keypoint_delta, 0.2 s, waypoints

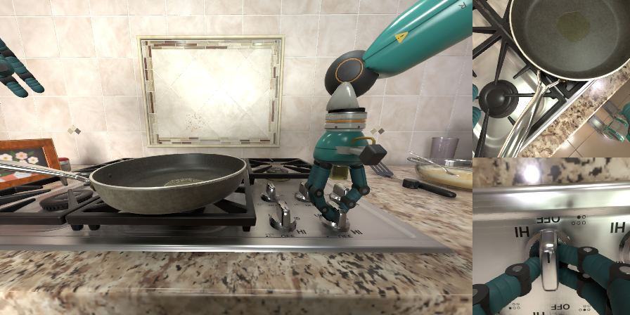R 187 150 280, 0 100 1, -100 0 1, 10, tips 0 -15 145, 12 12 146, -12 12 146. L -325 -75 248, 34 88 34, 71 0 -71, 126, tips 0 76 145, 12 -74 147, -12 -74 147. Base. Head 0 10. Camera 186, 0 18 98, 100 0 0

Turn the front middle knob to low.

R499500500490499500510499500t500524488i500482492m500483492 L500500500t500501500i500500500 B500500500
